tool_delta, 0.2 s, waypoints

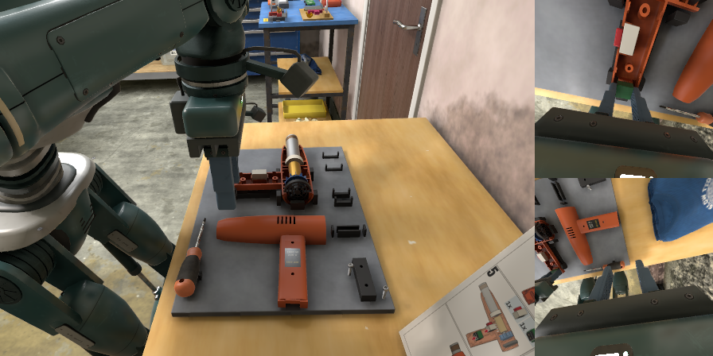R -55 243 336, 0 100 0, -1 0 -100, 41. L -110 438 648, 2 100 1, 0 1 -100, 26. Base. Camera 497, -2 57 82, 100 4 0

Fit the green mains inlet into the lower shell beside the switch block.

R500500500 L500500500500500500510 B500500500
